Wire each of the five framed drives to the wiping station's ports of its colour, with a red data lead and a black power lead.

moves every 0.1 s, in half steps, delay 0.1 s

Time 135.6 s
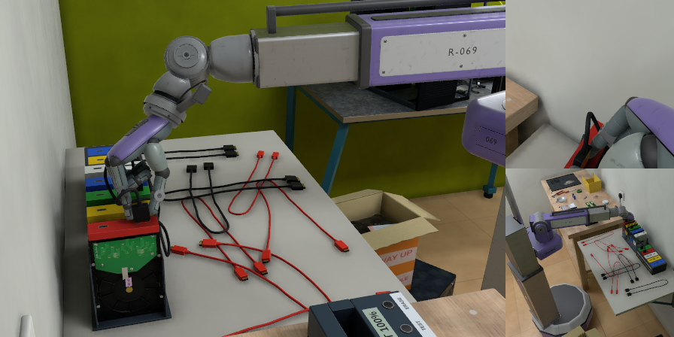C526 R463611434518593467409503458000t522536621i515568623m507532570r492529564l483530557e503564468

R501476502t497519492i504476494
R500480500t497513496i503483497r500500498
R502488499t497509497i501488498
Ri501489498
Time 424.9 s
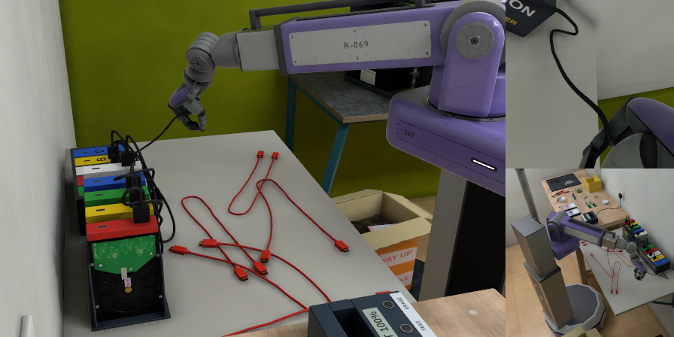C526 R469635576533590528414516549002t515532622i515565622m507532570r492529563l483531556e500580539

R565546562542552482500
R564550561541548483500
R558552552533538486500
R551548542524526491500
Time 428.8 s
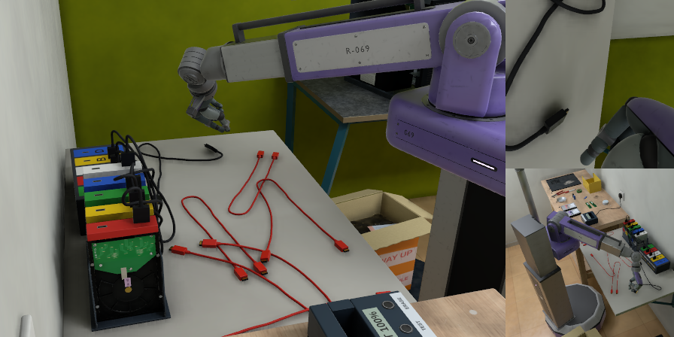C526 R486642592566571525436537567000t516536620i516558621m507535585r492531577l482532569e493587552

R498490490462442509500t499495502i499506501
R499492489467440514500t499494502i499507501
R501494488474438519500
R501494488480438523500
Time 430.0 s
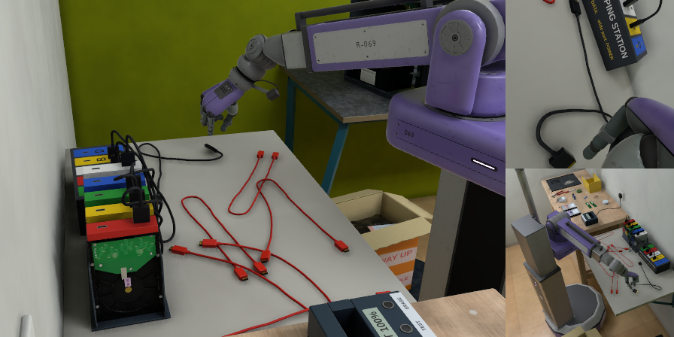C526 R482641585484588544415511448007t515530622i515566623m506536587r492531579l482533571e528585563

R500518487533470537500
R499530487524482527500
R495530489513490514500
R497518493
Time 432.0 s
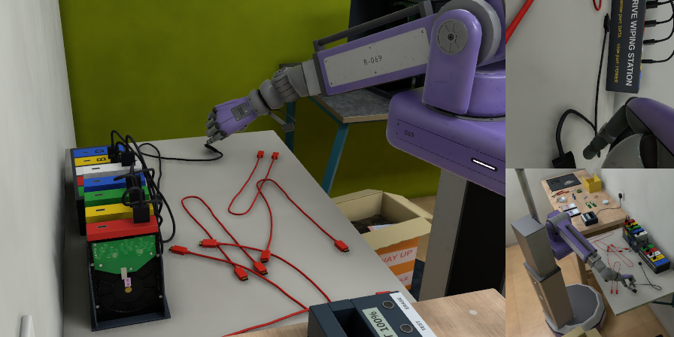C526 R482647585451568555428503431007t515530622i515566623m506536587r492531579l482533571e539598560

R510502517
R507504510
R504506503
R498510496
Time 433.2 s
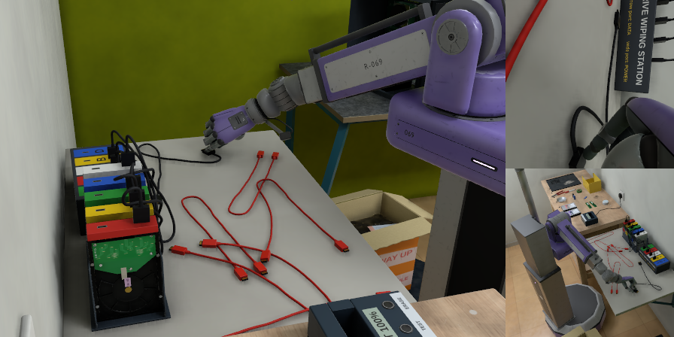C526 R480652585451568555427503431006t515530622i515565623m506536587r492531579l482533571e537603561

R496508495
R499512498
R500514500501500497500
R500518500
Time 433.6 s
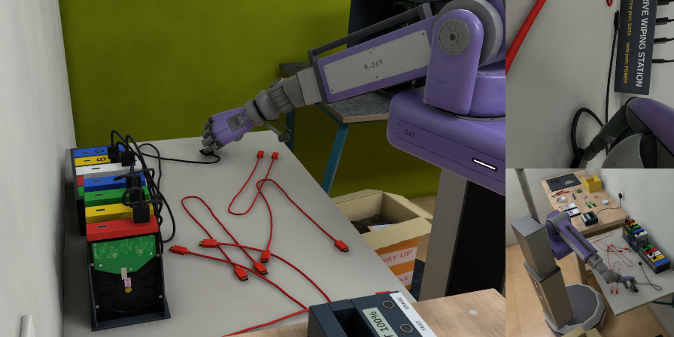C526 R479653584451568555427503431006t515530622i515564622m506536587r492531579l482533571e536604560

R500520500i500503501
R498520501
hold
hold
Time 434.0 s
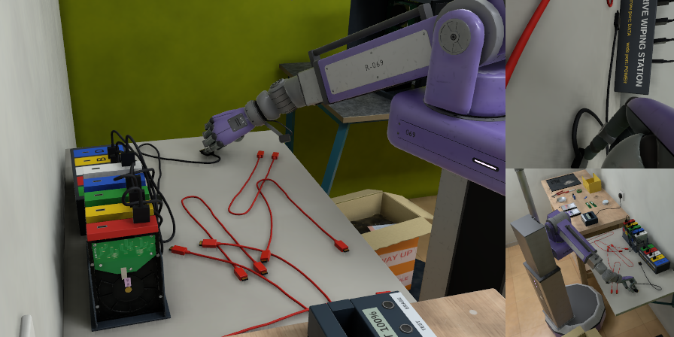C526 R480653584451568555427502432007t515530622i515565623m506536587r492531579l482533571e537604560

hold
R496516500t500498500i500505501
R495514498
R495516498i500506501
R496520500
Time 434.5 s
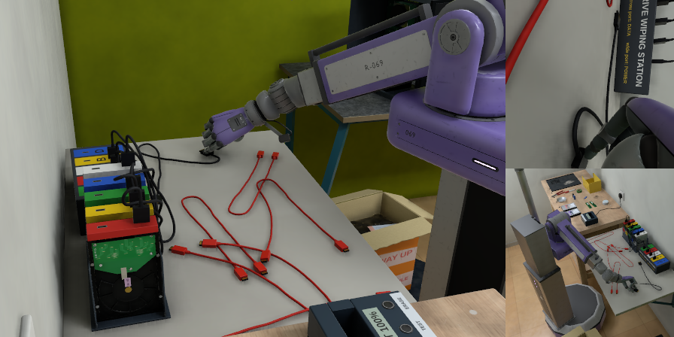C526 R479653583451568555427502432009t515528622i515567623m506536587r492531579l482533571e537604560

hold
hold
hold
R496520502
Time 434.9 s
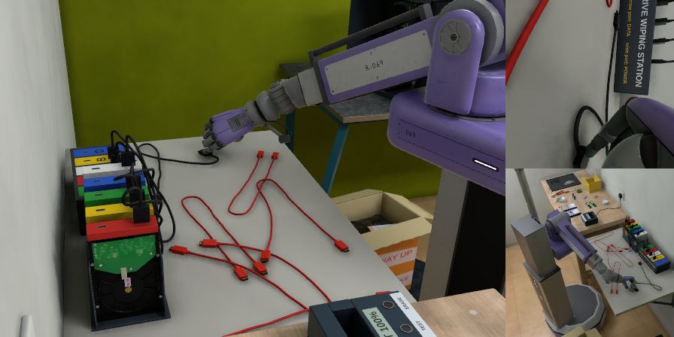C526 R479653583451568555427502432011t515528622i515570623m506536587r492531579l482533571e537604560

hold
Ri501500500
hold
Ri501499500
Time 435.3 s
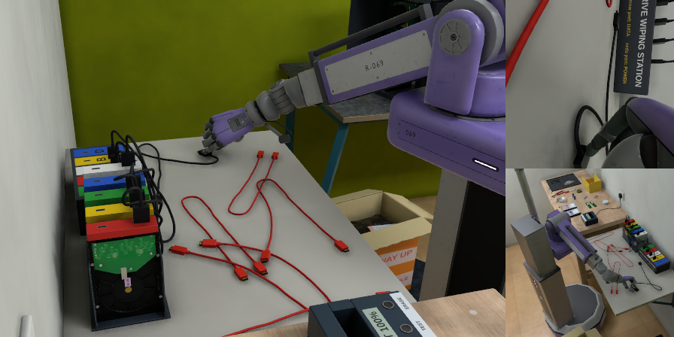C526 R479653583450568555427502432011t515528622i514570623m506536587r492531579l482533571e537604560

Rt500498500i501500500
R498510501501500497500t500497500i501502500
R499502498
R499500498502500499500
R499500498
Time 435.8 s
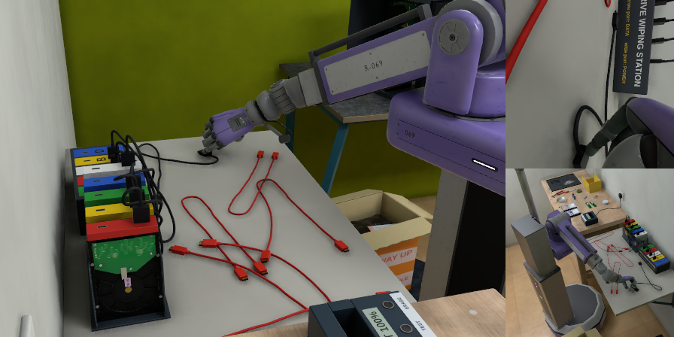C526 R479653583450568554427501432014t515525622i515570623m506536587r492531579l482533571e537604560

R499496498
R499490498
R503486496502498495500
R506486495503498492500
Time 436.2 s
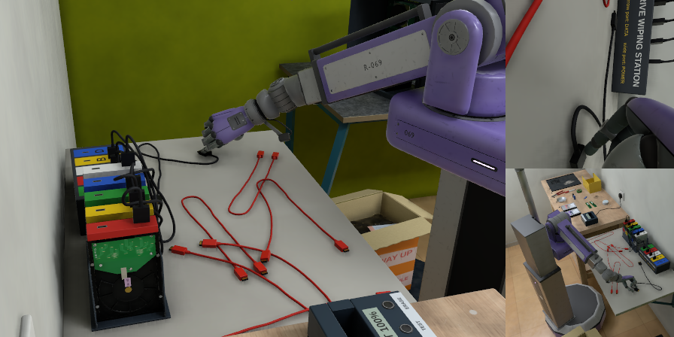C526 R479651583451567555427502432014t515525622i515571623m506536587r492531579l482533571e537603559

R505490497
R502496499501498497500i500499500
hold
hold
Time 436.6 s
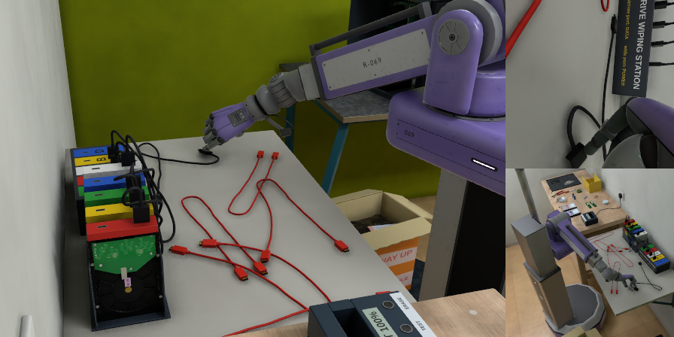C526 R480650583452569555428505431014t515525622i516571623m506536587r492531579l482533571e537600559

R492492493501488502500t500502500i499500500
R486486489499480503500t500505500i499497500
R488488493499482503500
Rt500501500i500497500
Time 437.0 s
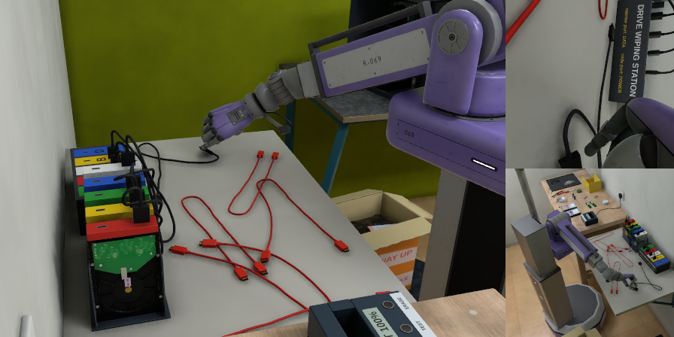C526 R478648581447568551434504425011t515528622i515570623m506536587r492531579l482533571e536600561

Rt501509497i501490498m500499498r500499498l501500499
Rt500501500i500498500m500500499r500500499l501500500
Rt500499500
Rm500500501l500500501
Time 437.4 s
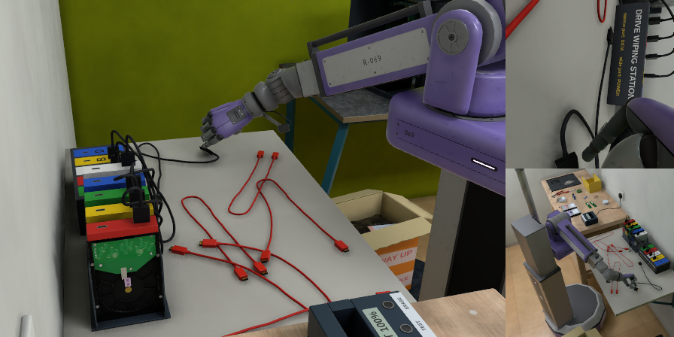C526 R478648581446568549436504424001t515533621i516563622m506536586r492531578l482532570e536600562

R499502498
R499506498
R499510498
R499512498
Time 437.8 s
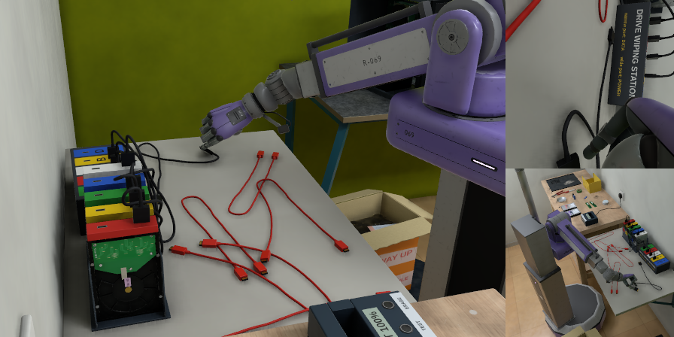C526 R478649581446568549435504424007t515529622i515566623m506536587r492531578l482532570e536600562

R498512496
R496512495
R496510495
R497510495
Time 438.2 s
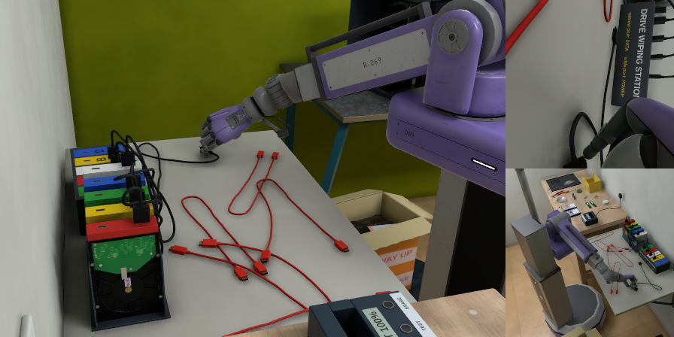C526 R477651581446568549435504424007t515529622i515566623m506536587r492531578l482532570e535602562

R497508495
R498506496
R499506498
R499506498
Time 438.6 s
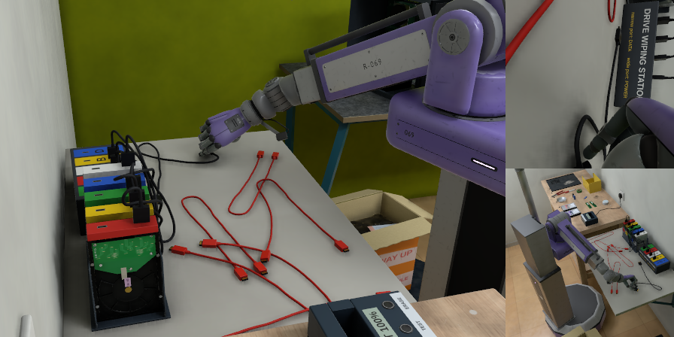C526 R477653580446568549435504424007t515529622i515566623m506536587r492531578l482532570e535604561

R499508498
R499508498
R500510500t503502500
R498508501
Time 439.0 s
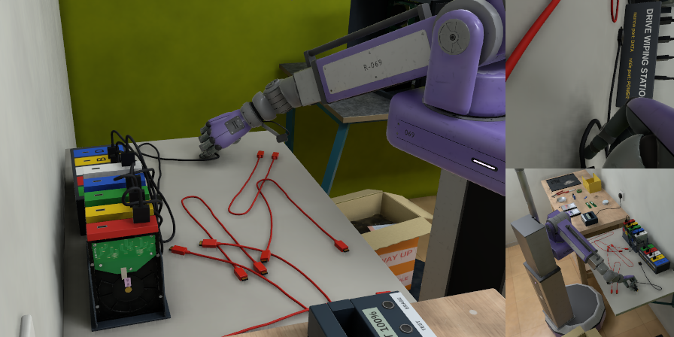C526 R477654580446568550435504424009t513527622i515566623m506536587r492531578l482532570e535605561

R498508501
Rt502502500
hold
Ri500499500
hold
R500502500t503499500i500502500
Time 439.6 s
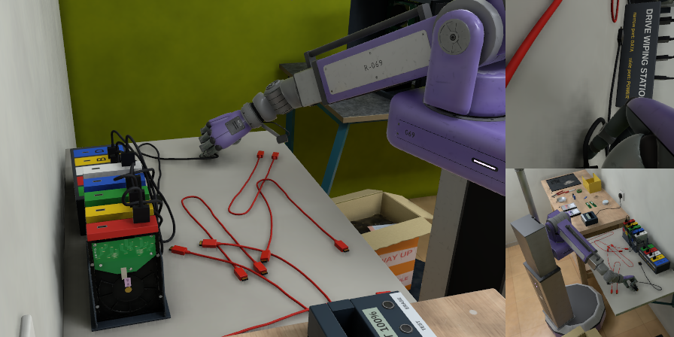C526 R477654580445568549435504424007t514529622i515566623m506536587r492531578l482532570e535605561

R502496504t503498500i500503500
R506488508i500503500
R513482514t502497501
R517482517t499499500
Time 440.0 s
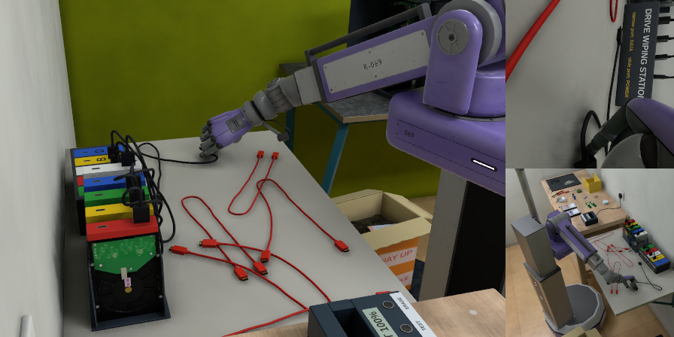C526 R478653581446568549436504424010t517527622i515569623m506536587r492531578l482532570e535604562

R518486520t498499500
R516492521i500499500
R516496519
R513498514
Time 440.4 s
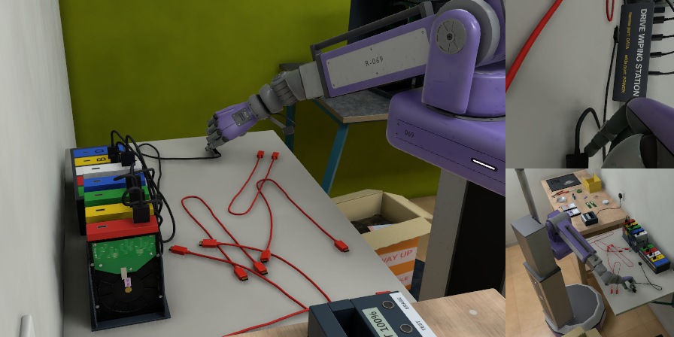C526 R481651585446568549436504424011t516526622i515569623m506536587r492531578l482532570e538602565

R510496511
R506492504
R505488496
R505486487
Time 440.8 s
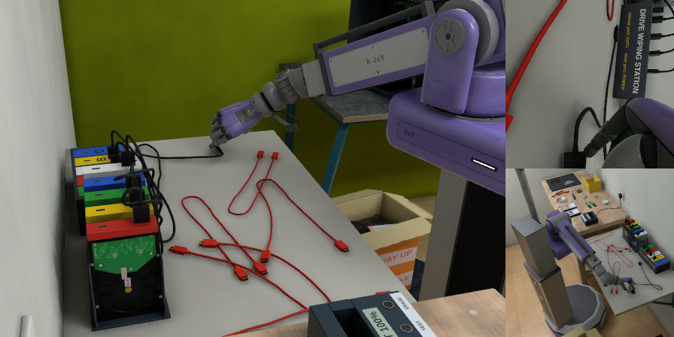C526 R483650587446568549436504424011t515526622i515569623m506536587r492531578l482532570e540601567

R504484485
R503488488
hold
hold
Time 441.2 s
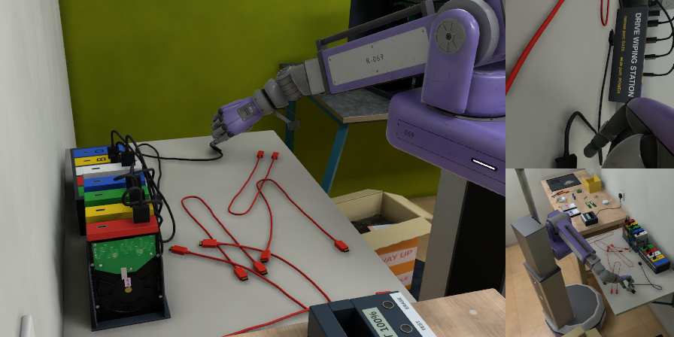C526 R484647585446568549435504424011t515526622i515568623m506536587r492531578l482532570e541599565

hold
R498496501484504499500
R497496504471508498500
R496494506462512498500
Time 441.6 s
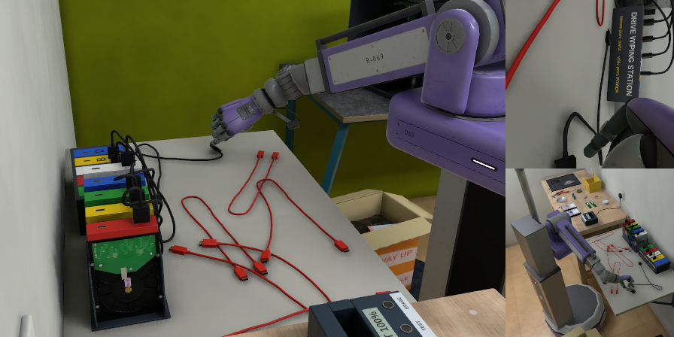C526 R484647585447571546434500425011t515526622i515568623m506536587r492531578l482532570e541599565

R498496505462512498500
R498496505462512498500
R496496506463512497500
R495496504463512496500
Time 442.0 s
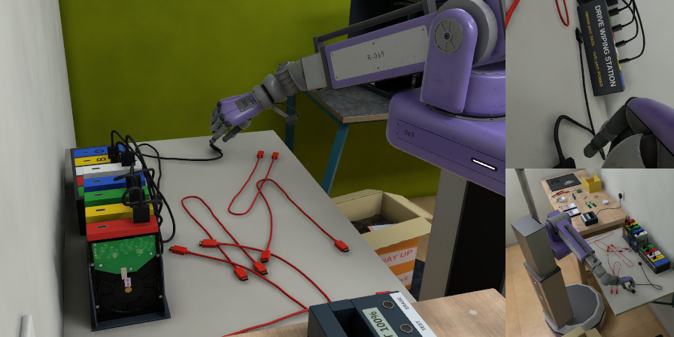C526 R484647586451582530428482433011t515526622i515568623m506536587r492531578l482532570e540599572

R495496504461512496500
R498498505462512498500
R499498507462512498500
R498498505463512497500
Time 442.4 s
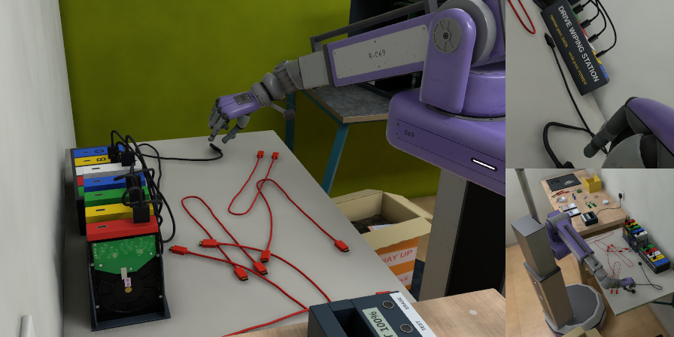C526 R483647586454588512423467446011t515526622i515568623m506536587r492531578l482532570e539600578

R496498506465512496500
R497508504477508498500
R500518500
R501522497498500501500
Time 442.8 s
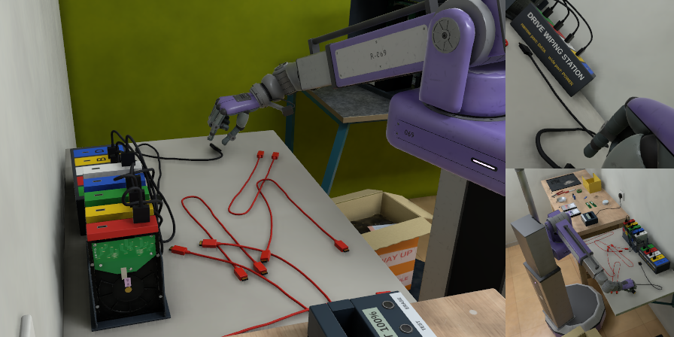C526 R483648587456590497419459459011t515526622i515568623m506536587r492531578l482532570e538603583

R499518498
R499512498
R499508498
hold
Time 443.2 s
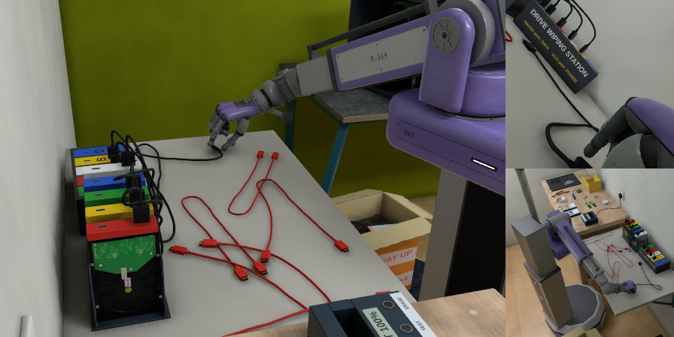C526 R483651587456590496419458459011t515526622i515568623m506536587r492531578l482532570e538607584

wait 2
Rt500503500i500499500
Rt500504500i500497500
Rt500504500
Rt500504500i500496499
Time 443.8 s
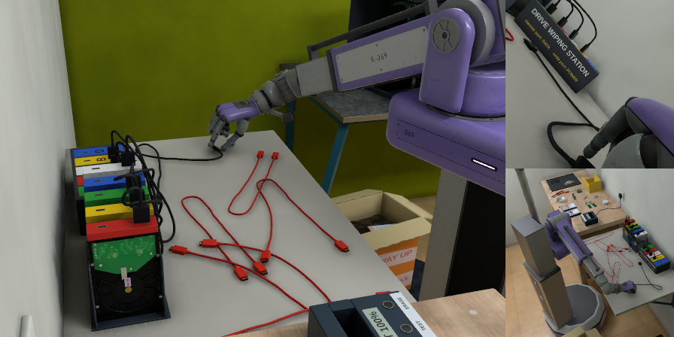C526 R483651587456590497419459459007t515530622i515567623m506536587r492531578l482532570e538607584

Rt500504500i501496499
Rt500504500i500499500
Rt500504499i500498500m500500499
Rt501507497i501494499m500499496r500499496l501500497
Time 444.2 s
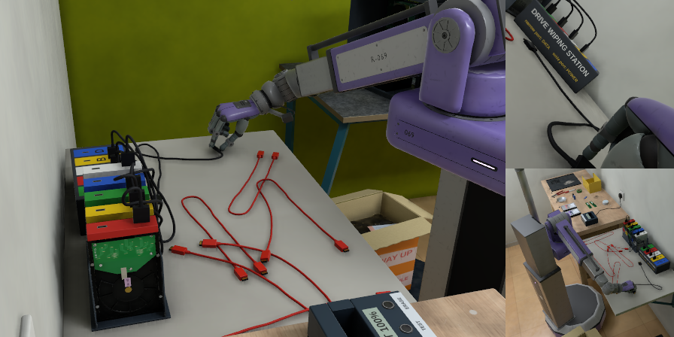C526 R483651587456590497419459459003t515533622i515565623m506536587r492531578l482532570e538607584

Rt501508497i501492499m500498496l502499496
Rt501509497i502489498m500498496r500499496
R500502500m500498496r500499496l501499496
Rt501510497i502489497m500498496r500499496l501499496
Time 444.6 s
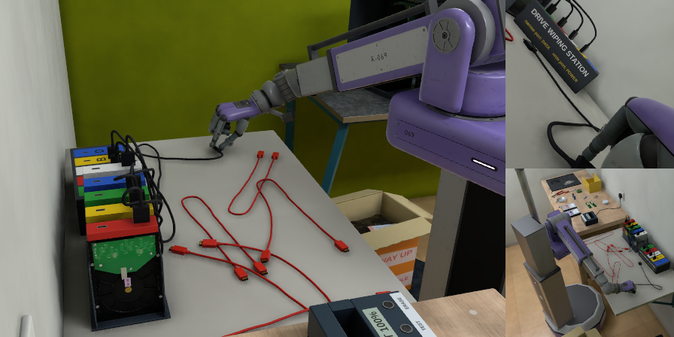C526 R483651587456590497419458459000t515536621i516562622m507534583r492530575l483531566e538607584

R499504498i501490498m500499496r500499496l501499496
Rm500499496r500499496l501500497
Rm500499496r500499496
hold
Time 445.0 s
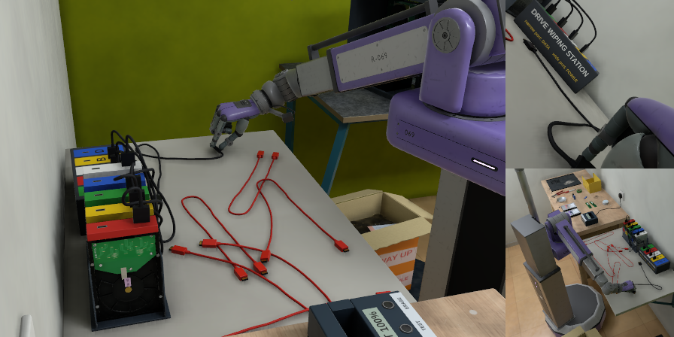C526 R483651587456590497419458459000t515536621i516563622m507533577r492529570l483530562e538607584

Rm500500497r500500496l500501499
Rt501507498i501492499r500500498l500500499
Rt500502499i500497499m500500501r499500500l500500501
Rt500499500i500501500r500500502l500500501
hold
Rt500499500i500501500
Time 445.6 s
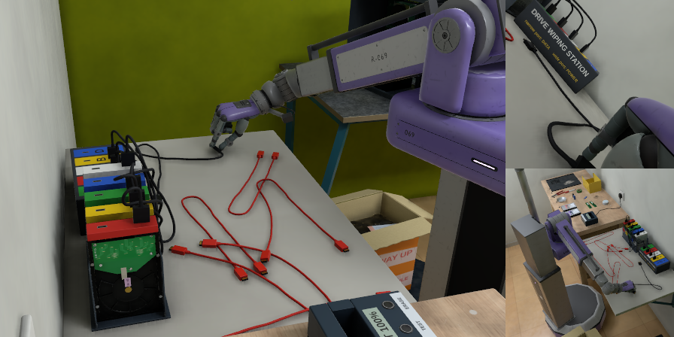C526 R483651587456590497419458459000t515536621i515564622m507532576r492529569l483531561e538607584

Rt500498500
Rt500496500i499501500
hold
Rt501496501i500501500
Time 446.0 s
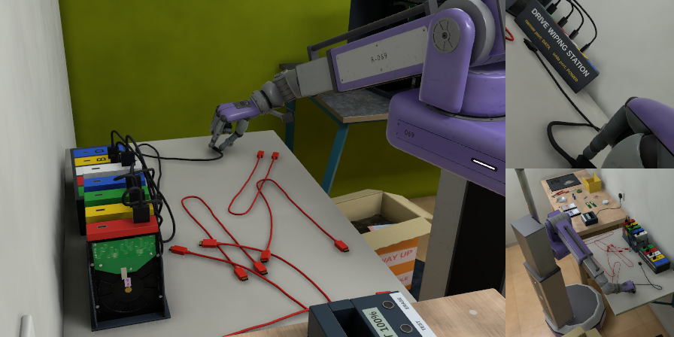C526 R483652587456590496419458459000t515535621i515565623m507532576r492529570l483531561e538607584

R500496500
R500490500t500499500
R499484498t500501500
R501482497502500499500t499500500i500499500m500501503r500501503l500500504
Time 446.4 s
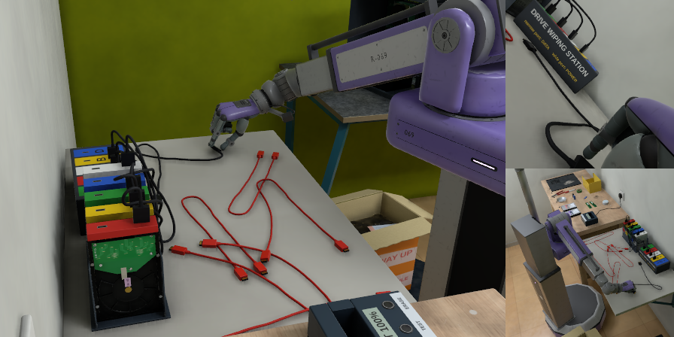C526 R483651587456590497419459459003t515531621i515566623m507532576r492529570l483531561e538607584

R502486495514502498500t500499501m500502505r499502504l500501506
R503490492527504496500m500502506r499502506
R501494488535506495500t500499500m500503505r499501503l499501504
R501494488537506494500t500499500m500502505r500501503
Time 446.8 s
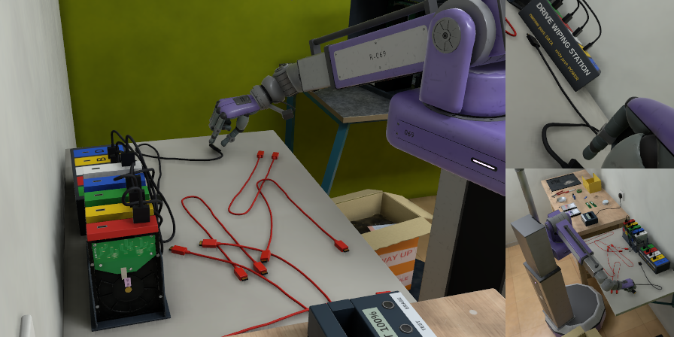C526 R483648586458590508418465456004t515531622i515565623m507534582r491531575l482532566e538603580

R501494488537506494500m500502504r500500502l500501502
R502494490538506496500r500500502l500501502
R501496488538506496500l500500503
R501496488537506494500
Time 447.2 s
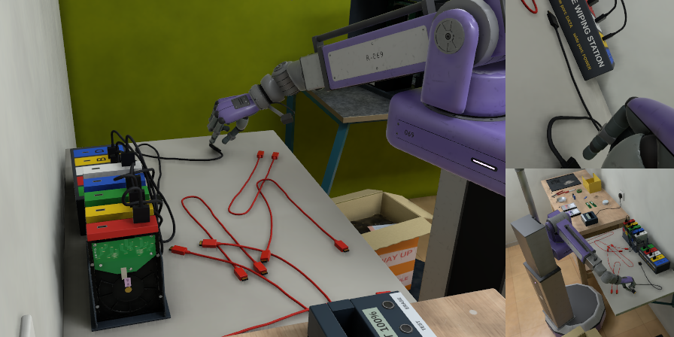C526 R483647586462588529415478452006t515530622i515565623m507536586r491531577l482532568e539598569

R501496488537506494500
R502496490535506495500
R502498490535506495500
R501498493531504496500
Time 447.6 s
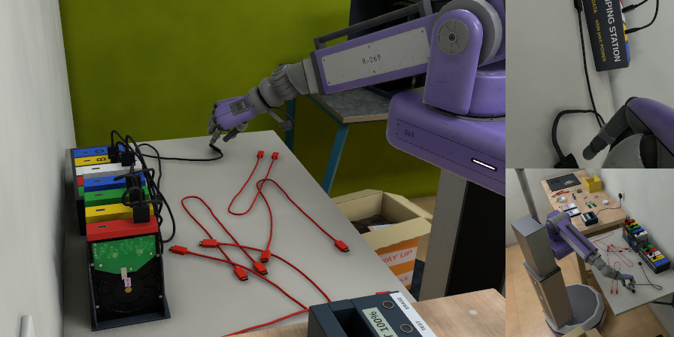C526 R484647585467579551412494452006t515530622i515565623m507536586r491531578l481532570e539596558

R500498496521502497500
hold
hold
hold
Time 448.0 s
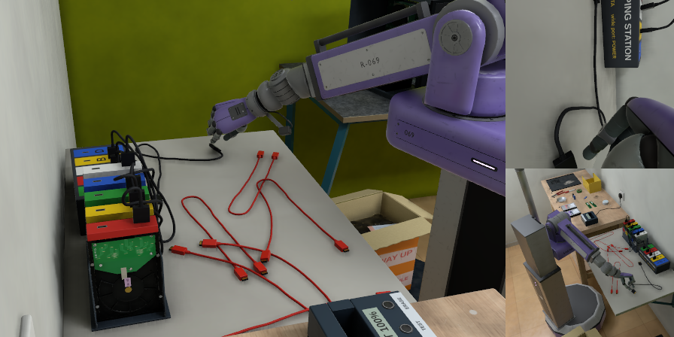C526 R484646584469572563411503454006t515530622i515565623m507536586r491531578l481532570e538596551

R499504507502498499500
R500510513503496501500
R501512511503496501500
R500512504
R496510495
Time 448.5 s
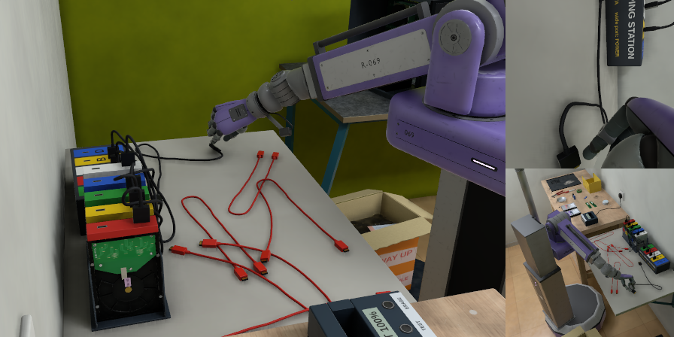C526 R484648586468571563412503452006t515530622i515565623m507536586r491531578l481532570e538598553

R490510494
R489510492
R491510495
R493510494
